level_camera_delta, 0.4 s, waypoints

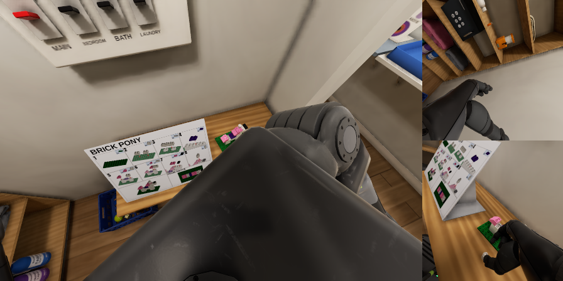R 167 631 295, -22 96 -17, -78 -7 62, 17, tips 15 25 124, 15 69 125, 6 44 74, -10 40 66, -21 39 59. L -634 308 79, -52 -14 84, 81 -40 44, 96, tips 15 12 123, 21 -106 124, 4 -106 125, -13 -107 122, -28 -104 102. Base. Head -44 62. Camera 1437, 0 88 47, 100 0 0

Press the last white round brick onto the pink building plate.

R499542501500500500499t500501500i500499500m500499500r500500500l500500500 L500500500500500500500 B500500500 E501500
